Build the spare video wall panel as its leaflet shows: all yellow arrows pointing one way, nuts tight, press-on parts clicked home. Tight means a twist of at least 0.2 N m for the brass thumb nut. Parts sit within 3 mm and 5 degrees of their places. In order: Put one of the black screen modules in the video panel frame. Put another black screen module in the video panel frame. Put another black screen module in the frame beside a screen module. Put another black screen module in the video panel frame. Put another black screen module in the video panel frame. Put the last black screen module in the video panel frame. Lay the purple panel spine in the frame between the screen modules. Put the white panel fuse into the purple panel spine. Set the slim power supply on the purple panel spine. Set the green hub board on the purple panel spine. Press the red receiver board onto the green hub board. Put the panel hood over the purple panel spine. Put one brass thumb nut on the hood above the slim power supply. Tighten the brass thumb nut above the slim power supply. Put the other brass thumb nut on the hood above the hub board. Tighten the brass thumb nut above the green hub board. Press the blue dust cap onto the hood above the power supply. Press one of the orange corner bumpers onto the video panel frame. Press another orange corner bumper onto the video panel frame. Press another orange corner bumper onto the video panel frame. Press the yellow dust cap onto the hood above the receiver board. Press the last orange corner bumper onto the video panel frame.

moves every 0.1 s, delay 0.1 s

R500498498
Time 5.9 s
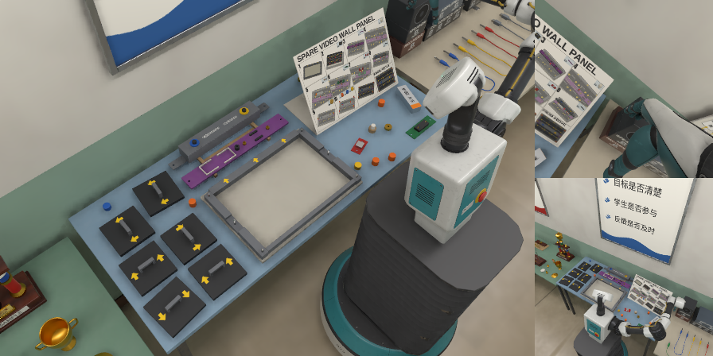C556 R635776611500600500435500576096t515488623i521606624m504606625r487607622l472604602e693721524

hold
Ri501500500r500489501l500498501
Ri502500500m501500500r500458494l502476507
Ri502500500m502500500r502437467l506446496
Rm502500500r503451448l507440468
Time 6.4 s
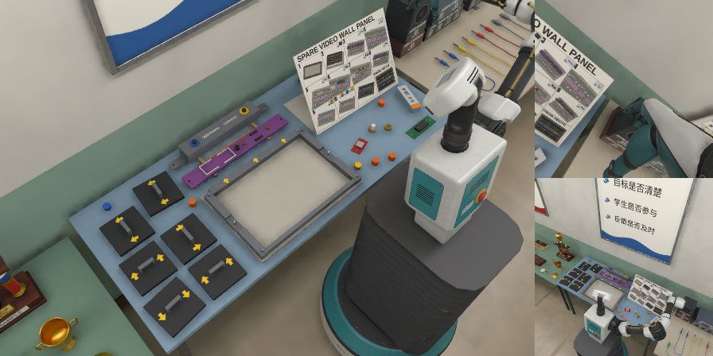C556 R635776611500600500435500576096t515488623i523605624m505606625r488561612l474575609e693721524

Rl505463455
Rl501490466
Rl500500486
Rr500500498l500502495
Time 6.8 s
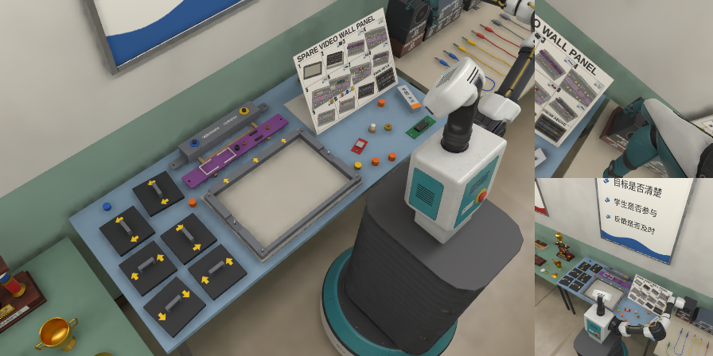C556 R635776611500600500435500576096t515488623i523606624m506606625r490540570l478538563e693721524

R500496498r500501496l500501497
R500491498e500494500
R501484497501500500500r500500498e500485499
R501478497r500500499e498477498
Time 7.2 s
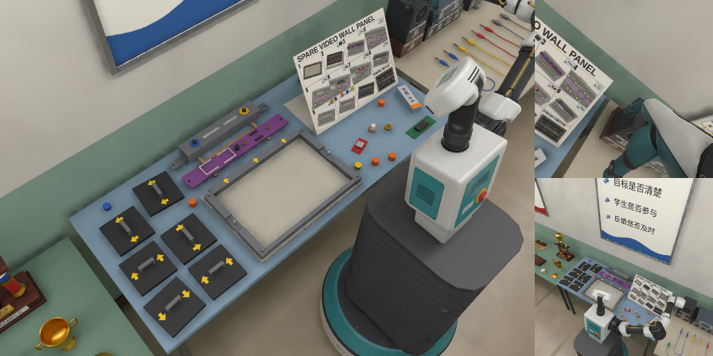C556 R635773611500600500435500576096t515488623i523606624m506606625r490540567l478539560e693717524

R501474497e494472498
R500471498e491470498
R499473499e492472498
R499479499e495476500
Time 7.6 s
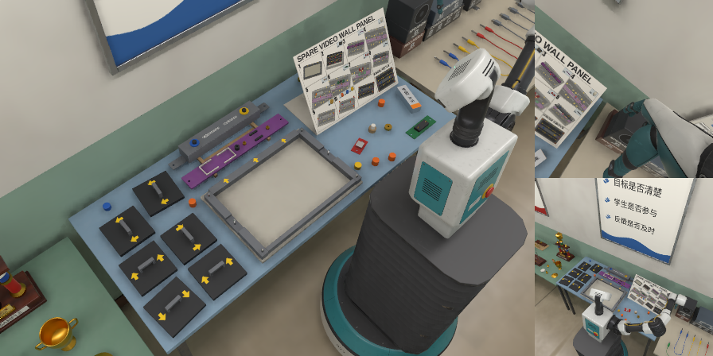C556 R635761611500600501435499576096t515488623i523606624m506606625r490540566l478539560e690704522

R500481498e497478500
R500478499e496477500
R500478498e496477500
R499479498e496478500
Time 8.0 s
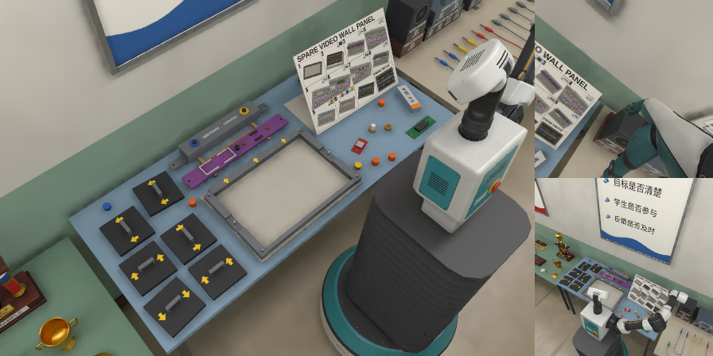C556 R635753611500600500435500576096t515488623i523606624m506606625r490540566l478539560e688694521

R499479498e497479500
R500480499e497480501
R500480499e497479501
R500477499e496478501
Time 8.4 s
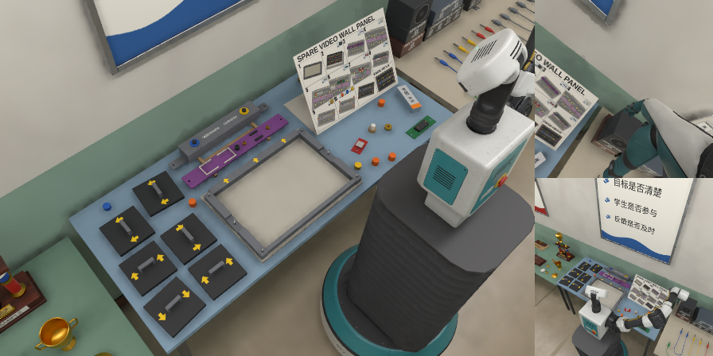C556 R635745611500600500435500576096t515488623i523606624m506606625r490540566l478539560e686684521

R499478498e497479501
R499480498e498480501
R499480498e498480501
R500479499e498480501
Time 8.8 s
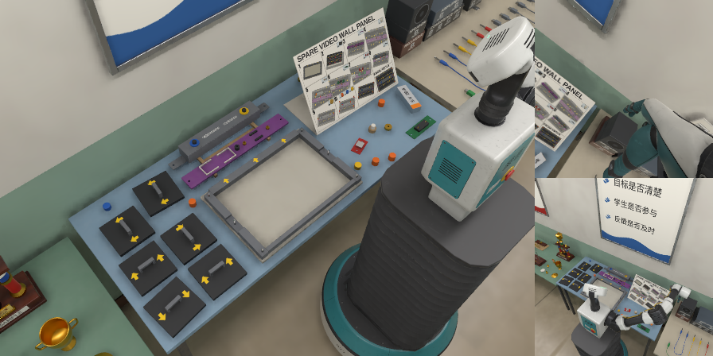C556 R635737611500600500435500576096t515488623i523606624m506606625r490540566l478539560e684675521

R500480499e498480502
R500483499e499481503
R499488498500500500500e500486503
hold
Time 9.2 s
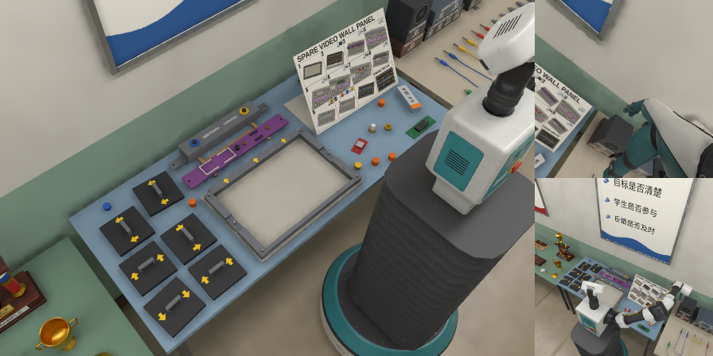C556 R635730611500600500435500576096t515488623i523606624m506606625r490540566l478539560e683666521

hold
hold
hold
hold
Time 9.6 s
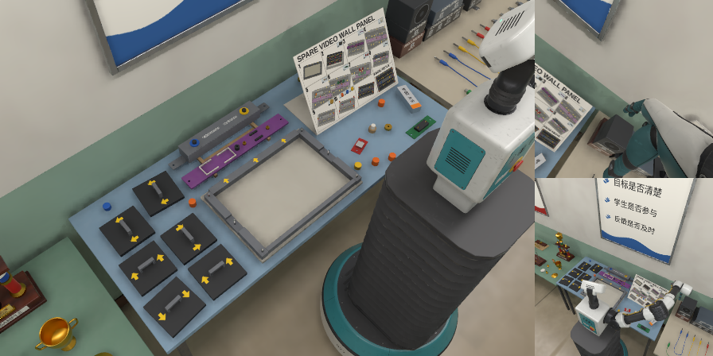C556 R635731611500600500435500576096t515488623i523606624m506606625r490540566l478539560e683666521

hold
R500497498 B500500502
B499501509
B498502520
B497503532
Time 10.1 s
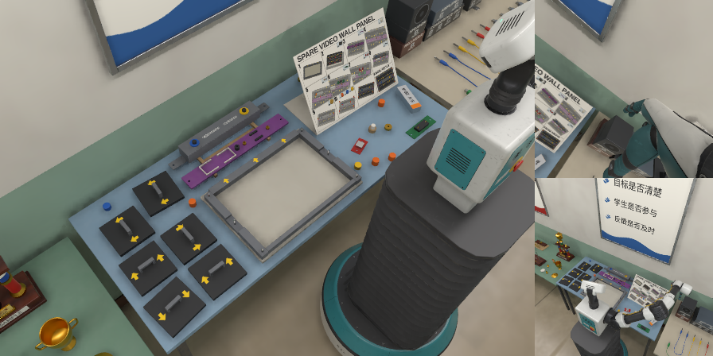C556 R632730611500600500433500575096t515488623i523606624m506606625r490540566l478539560e681666522

B497504543
B496504552
B495505560
B494506568
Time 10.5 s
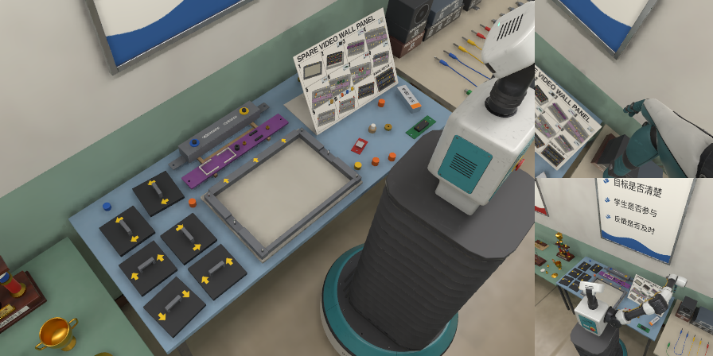C556 R606730608500600500424500565096t515488623i523606624m506606625r490540566l478539560e666666527

B494506572
B494506576
B494507577
B493507577
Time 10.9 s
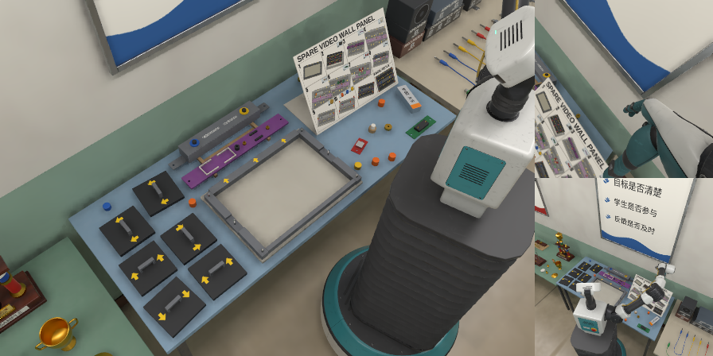C556 R568730596500600500411500546096t515488623i523606624m506606625r490540566l478539560e643666530

B493506576
B494506571
B495506567
B495505560
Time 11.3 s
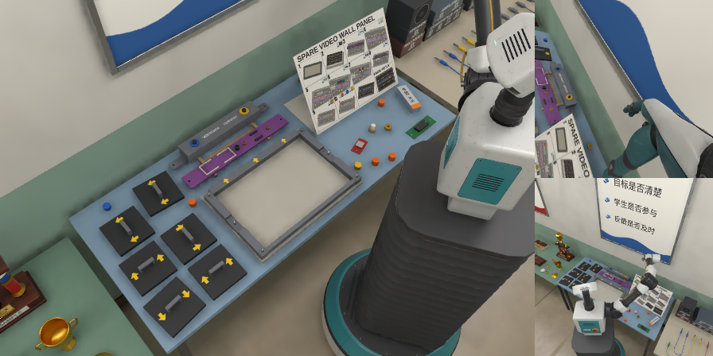C556 R532730575500600500403500525096t515488623i523606624m506606625r490540566l478539560e621666529

B496504551
B497504541
B498503531
B498502521
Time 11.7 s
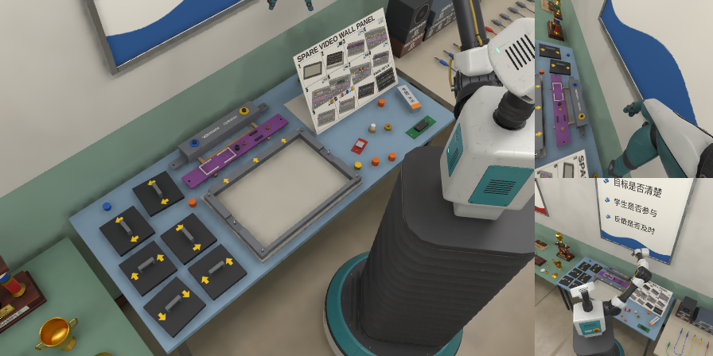C556 R512730558500600500401500511096t515488623i523606624m506606625r490540566l478539560e608666525

B499501509
B500500507
B501499514
B502499525
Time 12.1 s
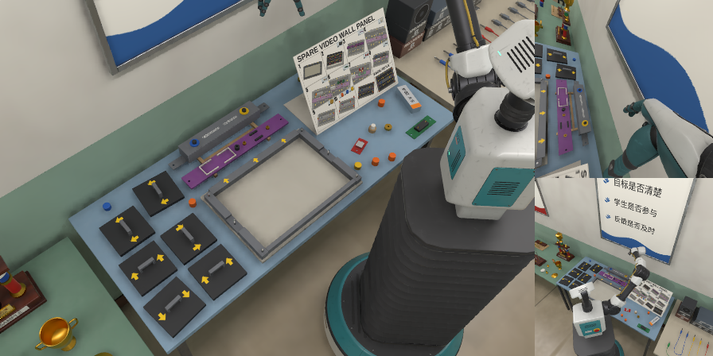C556 R507730553500600500400500507096t515488623i523606624m506606625r490540566l478539560e604666524

B502500537
B503500547
B504500556
B504500563
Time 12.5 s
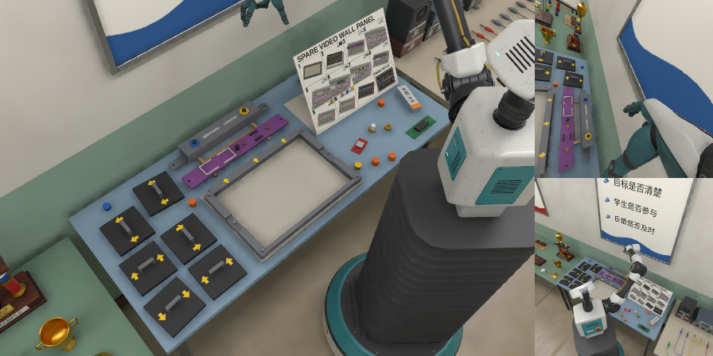C556 R491730538500600500400500494096t515488623i523606624m506606625r490540566l478539560e589666520

B504500569
B504500574
B505500578
B505500577
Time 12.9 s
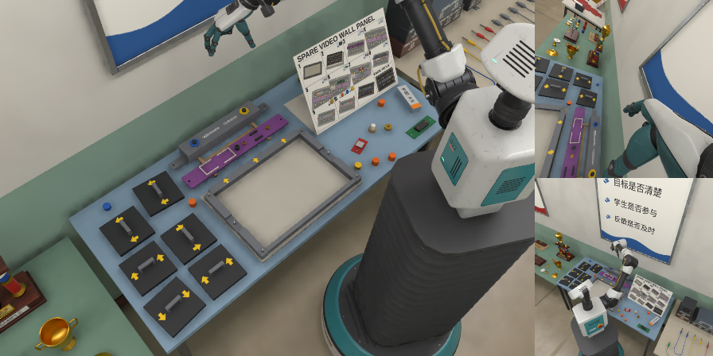C556 R467730506500600500404500473096t515488623i523606624m506606625r490540566l478539560e565666509

B505499577
B505499574
B504500569
B504500564
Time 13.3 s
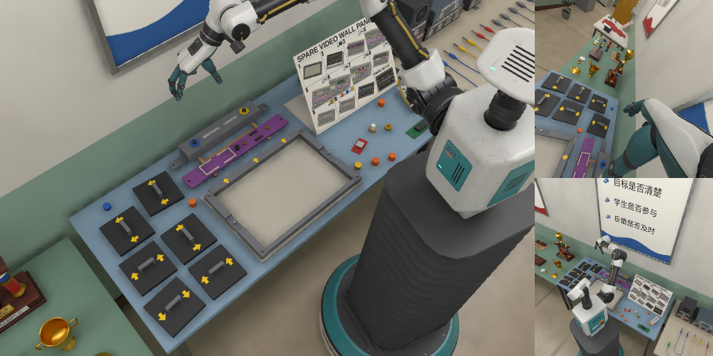C556 R449730467500600500412500452096t515488623i523606624m506606625r490540566l478539560e545666494

B503500555
B503500547
B502500536
B502500526
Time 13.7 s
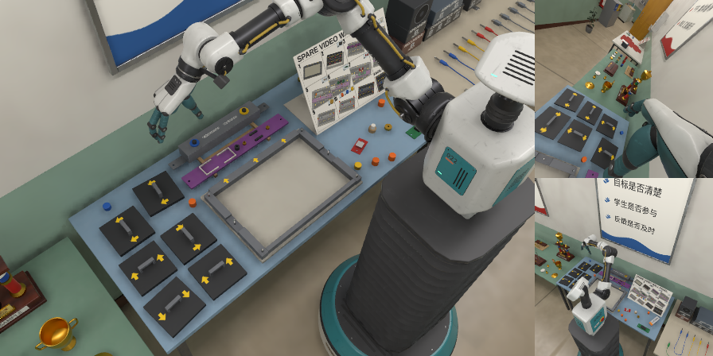C556 R442730438500600500421500438096t515488623i523606624m506606625r490540566l478539560e534666481

B501500515
hold
hold
hold
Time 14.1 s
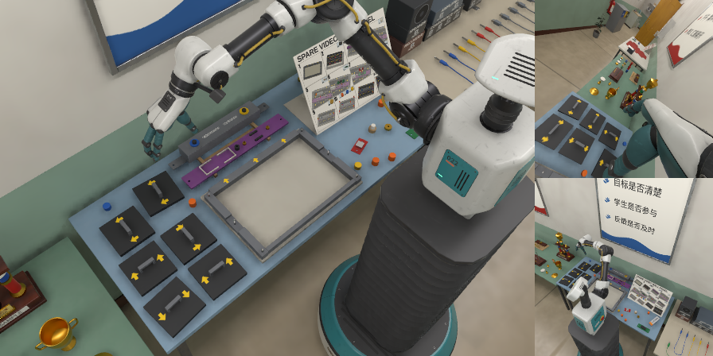C556 R441730431500600500424500435096t515488623i523606624m506606625r490540566l478539560e532666479

hold
hold
hold
R502498500
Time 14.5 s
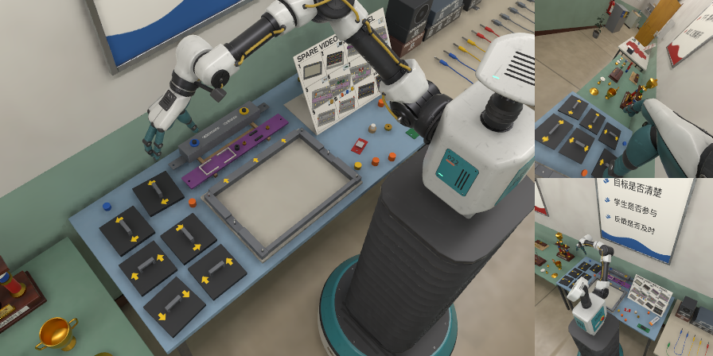C556 R441730431500600500424500436096t515488623i523606624m506606625r490540566l478539560e532666479

R501498503
R500499507
R499499511500500501500
R498500515
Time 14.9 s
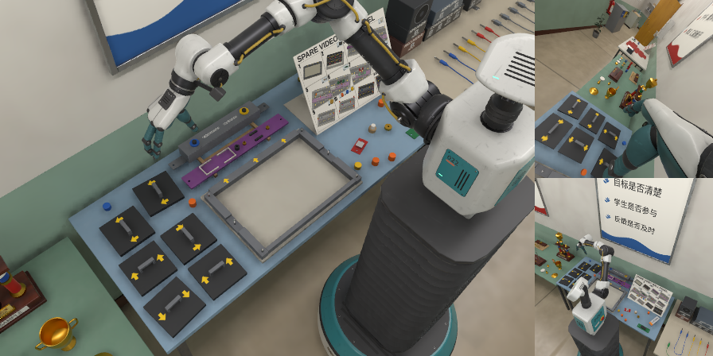C556 R441730433500600500424500436096t515488623i523606624m506606625r490540566l478539560e532667481

R497501519499501501500
R496503522499501501500
R496504524500501502500
R495506526500501502500
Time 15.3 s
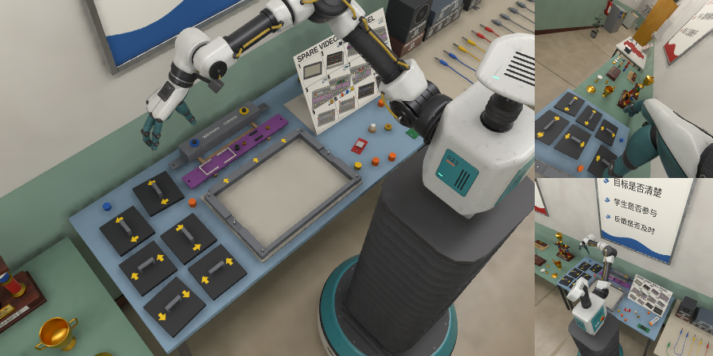C556 R438732442498600499423498436096t515488623i523606624m506606625r490540566l478539560e531674489

R495508528
R495511529500501501500
R495515529500501502500
R495519529500502502500
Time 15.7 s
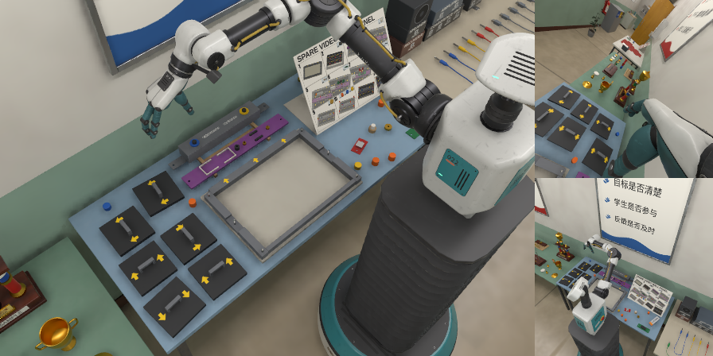C556 R435736454496600498422496437096t515488623i523606624m506606625r490540566l478539560e531685500

R495522528
R495526525500501501500
R496529521500501501500
R497532517500502500500
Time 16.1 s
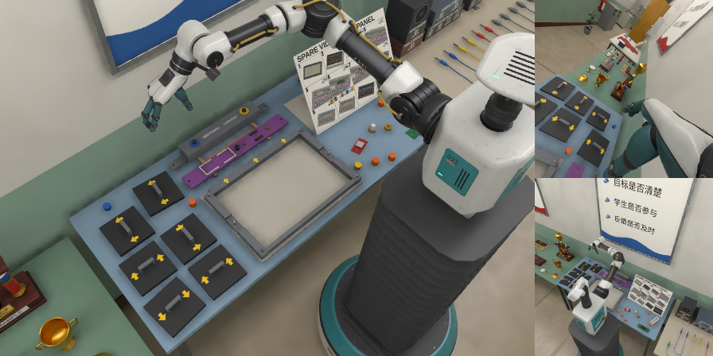C556 R432747466494600497421494439096t515488623i523606624m506606625r490540566l478539560e530702508

R497535514e497547508
R498536509500501500500
R499539502
R499539497
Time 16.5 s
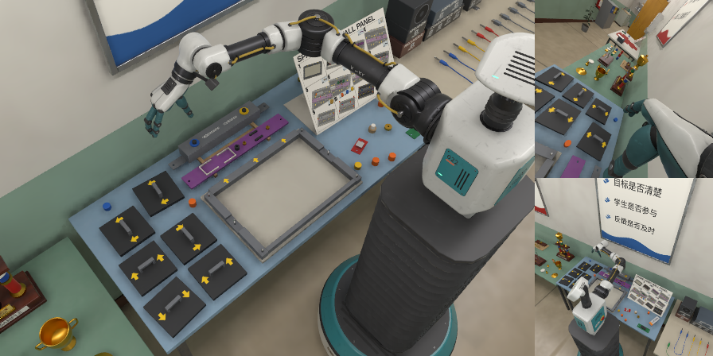C556 R430762471494600497420494440096t515488623i523606624m506606625r490540566l478539560e529718509

R500539491500500499500
R500538485500500498500
R499533477e494556473
R501534475501500499500
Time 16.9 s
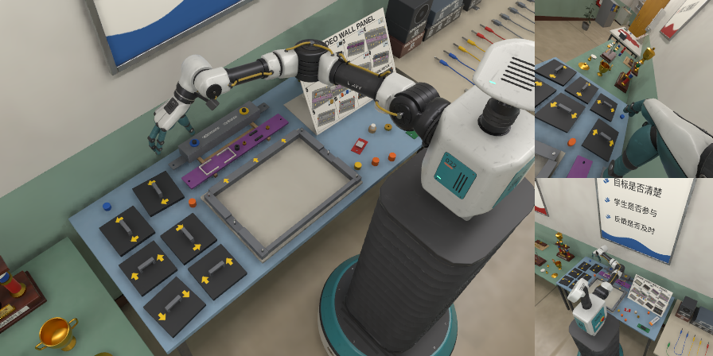C556 R429779467496600497420495441096t515488623i523606624m506606625r490540566l478539560e527743503

R503529471501499499500
R504531467
R502524466501499499500
R503519466501499499500
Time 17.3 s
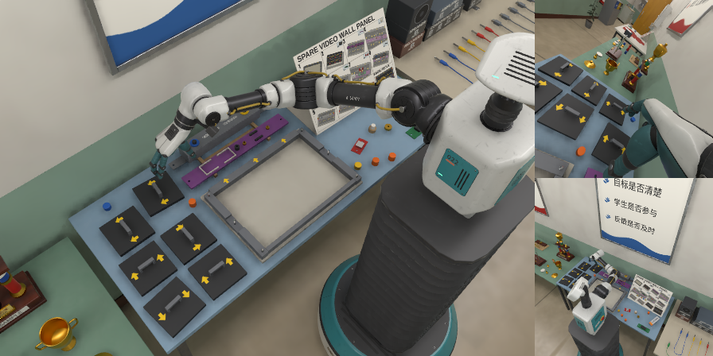C556 R430793454498600497420497440096t515488623i523606624m506606625r490540566l478539560e526758490

R504516465501498499500
R505513464
R505510466501498500500
R505507469
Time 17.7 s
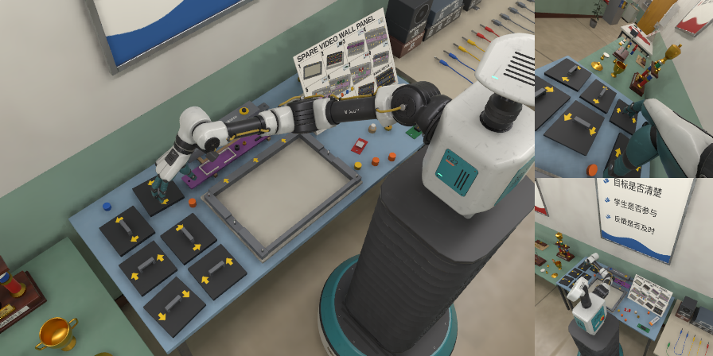C556 R431800440499600499422499438096t515488623i523606624m506606625r490540566l478539560e525767477

R505505473501499500500
R505503476501499499500
R505502479
R504500483500499500500
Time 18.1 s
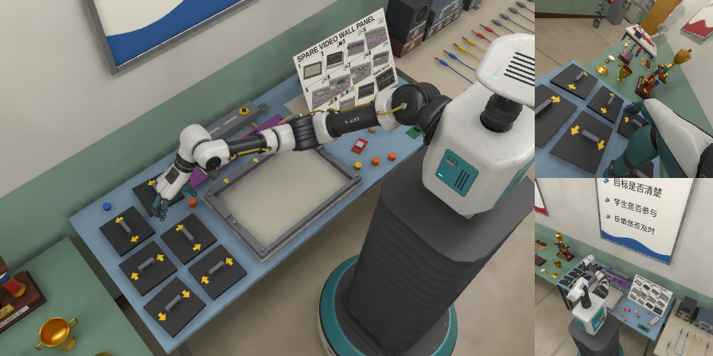C556 R432803428500600500423500436096t515488623i523606624m506606625r490540566l478539560e525771467

R504499488
R503498492500499500500
hold
hold
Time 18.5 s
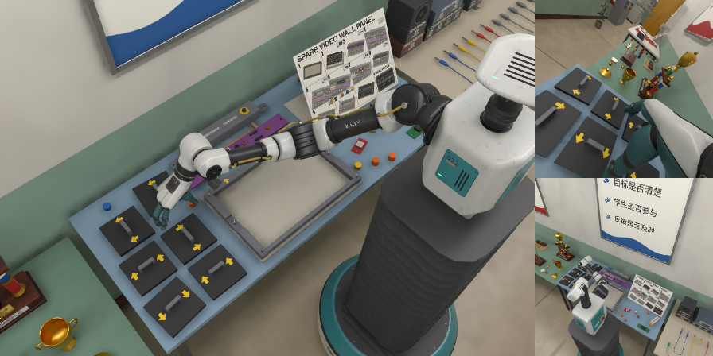C556 R433803424500600500424500435096t515488623i523606624m506606625r490540566l478539560e525772464

hold
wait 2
R503497500
R503496499
hold
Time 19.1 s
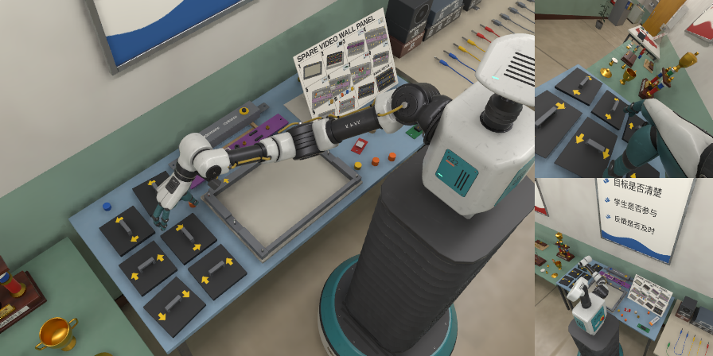C556 R433803424501600500424500435096t515488623i523606624m506606625r490540566l478539560e525772464

hold
R502498500
hold
R502499500t500504501i500494501m500495500
R502506500t500512501i500485501m500488500
R503516500t500512501i500486501m500488500
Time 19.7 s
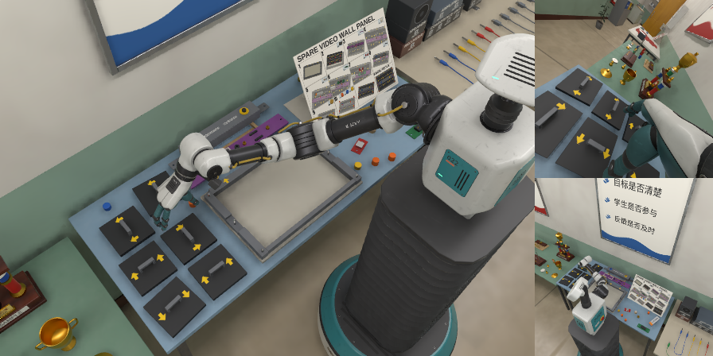C556 R433803424500600500424500435096t515490624i523601625m506603625r490540566l478539560e525772464

R504525500t500513500i501489500m500488500
R504530500t500512500i501489500m500488500
R504528501t500513500i500489500m500488500
R504521501500499501500t500513500i500489500m500488500
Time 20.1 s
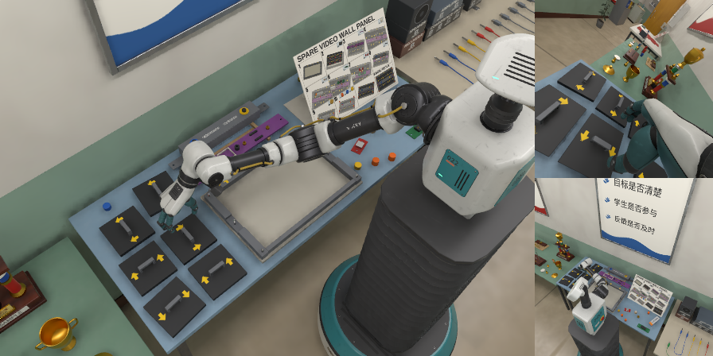C556 R434814424501600500424501435062t515508624i524584626m506586625r490540566l478539560e528776463

R503511500t500511500i500488500m500488500
Rt500510500i500489500m500488500
Rt500509500i500494500m500495500
Rt500503500i500497500m500495500
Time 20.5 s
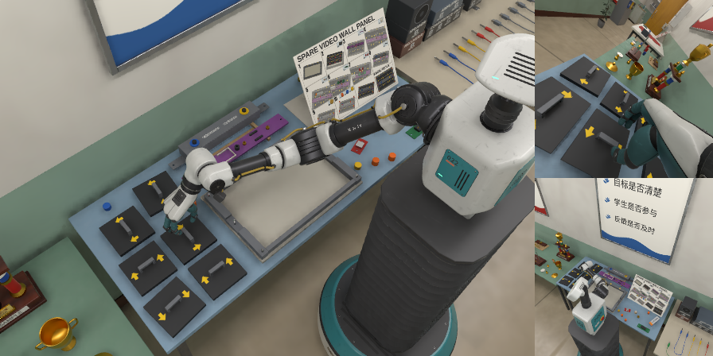C556 R435819424500600500424500435034t515521624i524569626m506571625r490540566l478539560e529777463

Rt500503500
Rt500502499i500497499m500497499l501500499
R502502500t500502500i500499500m500499500l501500500
R502511500
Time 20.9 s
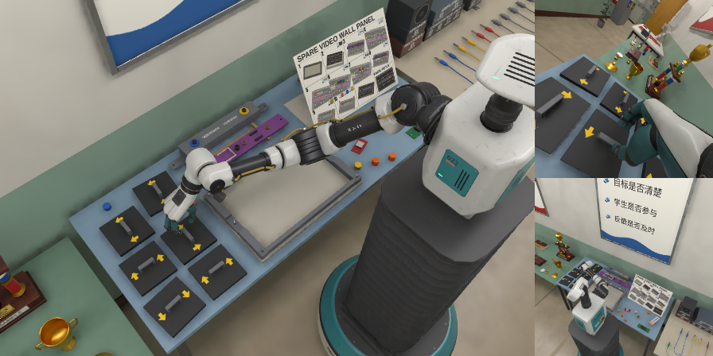C556 R435819424500600500424500435026t515526624i524567625m506568625r490540566l479539560e529777463

R501519500i500501500
R501522500
R501521499
R502519499
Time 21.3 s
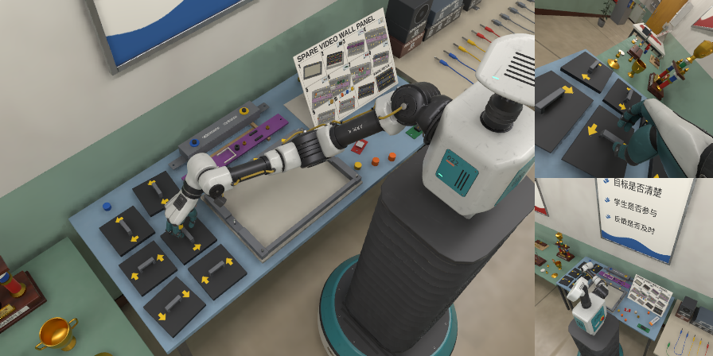C556 R435828424500600500424500435026t515526624i524567625m506568625r490540566l479539560e529778460

R501512500
hold
R502500500
hold
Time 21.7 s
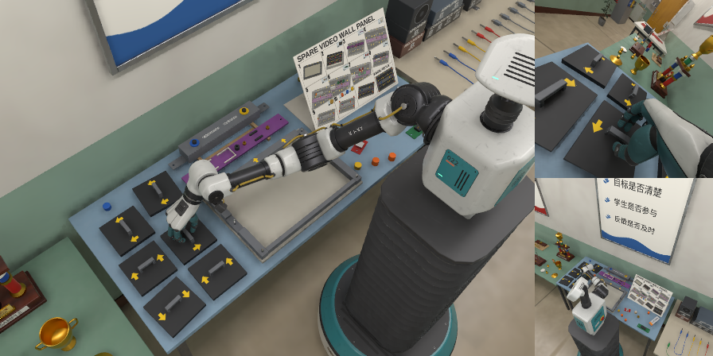C556 R434833424500600500424500435026t515526625i524567625m506568625r490540566l479539560e530778459

R502498500
Rt500505500i500496500m500495500
hold
Rt500505500i500495500m500495500
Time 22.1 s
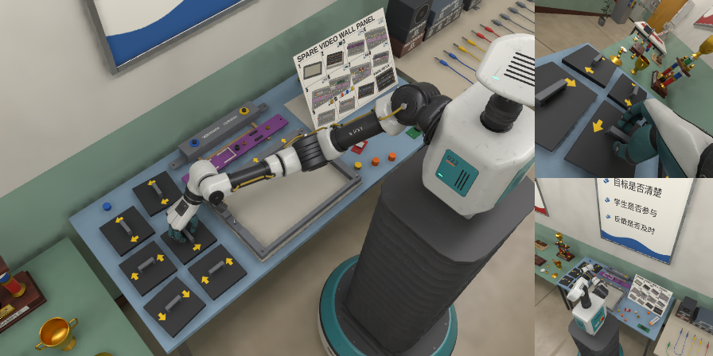C556 R435833424500600500424500435020t515530625i524564625m506564626r490540566l479539560e530778459

Rt500505500i500495500m500495500
Rt500505500i500495500m500495500
Rt500505500i500495500m500494500
Rt499500500i500495500m500494500
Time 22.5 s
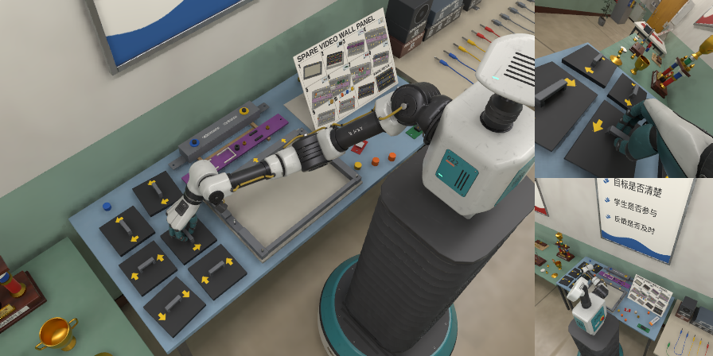C556 R435833424500600500424500435010t515534625i524559626m506559626r490540566l479539560e530778459

Rt500502499i500499500m500499499
Rt500508498i499498499m500497498r500500499l500500499
Rt501515495i499497498m500496497r500500497l500500497
R502497500t501517495i498494498m500493497
R501488500r500500497l501500497
